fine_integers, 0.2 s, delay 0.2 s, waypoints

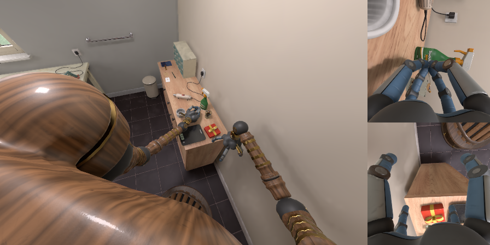R 586 -42 87, 0 0 -100, 0 100 0, 195, tips 0 -110 179, 109 0 179, 0 109 179, -109 0 179. L 827 333 74, 98 1 -18, 11 75 65, 4, tips 0 11 178, 11 0 178, 0 -13 178, -11 0 178. Camera 98 39 968, 48 30 -82, 52 -85 0
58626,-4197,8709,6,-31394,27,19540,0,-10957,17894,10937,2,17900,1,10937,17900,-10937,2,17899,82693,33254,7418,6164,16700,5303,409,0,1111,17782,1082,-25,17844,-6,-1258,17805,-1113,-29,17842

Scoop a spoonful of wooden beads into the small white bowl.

58605,-4164,8704,6,-31408,9,19540,0,-10956,17894,10935,2,17900,1,10935,17900,-10935,2,17900,82713,33225,7637,6206,16667,5369,0,0,73,17118,-617,225,16838,-306,238,16909,476,-200,16907
